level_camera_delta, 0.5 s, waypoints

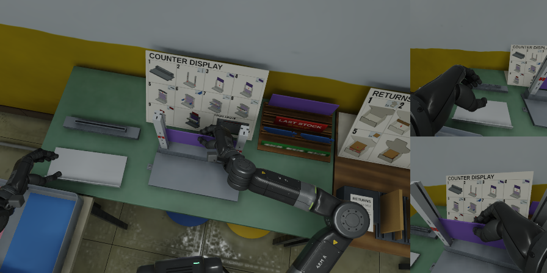R 6 987 392, -65 70 28, 25 -15 96, 0, tips 16 40 124, 22 54 126, 4 54 125, -12 63 122, -28 65 110. L -429 927 273, 55 75 37, 28 24 -93, 37, tips 15 -21 125, 21 -73 125, 4 -73 125, -12 -73 122, -28 -76 109. Base. Camera 1163, 2 93 37, 100 -2 0

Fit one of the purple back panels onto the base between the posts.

R501529500500500500500t501511495i499493497m501496498r500500500l500500500 L500500500500500500501t500500500i500500499m500500500r500500500l500500500 B500500500
